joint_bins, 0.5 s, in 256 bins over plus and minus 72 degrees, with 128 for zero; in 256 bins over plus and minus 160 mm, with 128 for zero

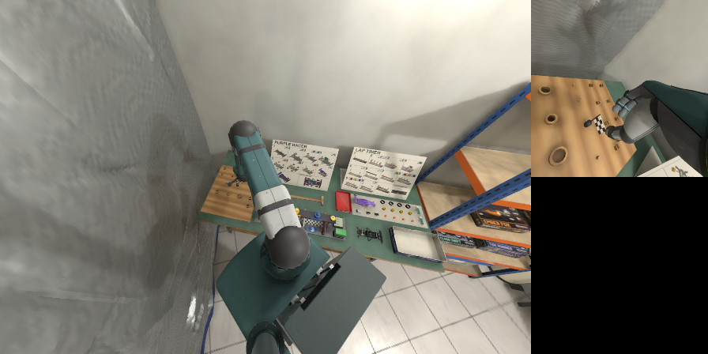R joints 19 69 99 -33 -1, 613 -176 147, 12 -6 -99, 94 -31 13, 29, tips 15 25 124, 24 68 125, 7 69 125. Torso joints 910. Base. Camera -4 125 1053, 45 -38 -81, -65 -76 0

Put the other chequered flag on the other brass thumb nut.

126 142 107 135 127 77 128 128 128 128 128 128 128 128 128 128 128 128 128
